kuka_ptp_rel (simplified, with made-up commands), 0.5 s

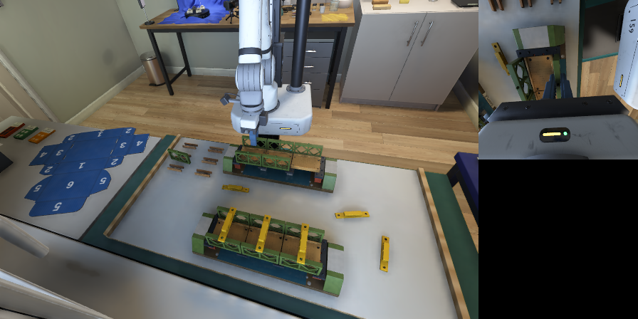R joints -2 3 142 0 35 99, 363 12 99, 0 0 -100, -99 13 0, 9. Torso joints 378. Camera 926 112 599, -67 -19 -72, -18 98 -10

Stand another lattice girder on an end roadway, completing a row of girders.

PTP_REL {A1 0.09, A2 0.22, A3 -0.22, A4 0.17, A5 0.46, A6 -0.22}
GRIP(24.7)
